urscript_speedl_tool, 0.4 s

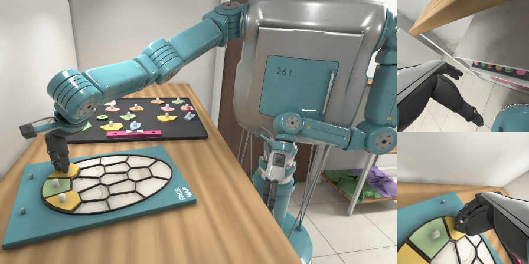R -295 340 516, 0 100 0, -69 0 73, 3, tips 16 37 125, 24 54 126, 6 56 125. L 250 500 662, 4 99 12, 31 -13 94, 96, tips 15 12 123, 21 -106 124, 4 -106 125. Base. Camera 1181, 2 42 91, 100 -6 0

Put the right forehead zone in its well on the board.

speedl(in_tool([0.000, 0.000, 0.005, 0.00, 0.00, 0.00]), a=5) # right
rq_move(255) # right
set_thumb([-0.003, -0.007, 0.000]) # right
set_index([0.000, 0.000, 0.000]) # right
set_middle([0.000, 0.000, 0.000]) # right
speedl(in_tool([0.000, 0.000, 0.000, 0.00, 0.00, 0.00]), a=5) # left
rq_move(0) # left
set_thumb([0.000, 0.000, 0.000]) # left
set_index([0.000, 0.000, 0.000]) # left
set_middle([0.000, 0.000, 0.000]) # left
set_base([0.000, 0.000, 0.000])
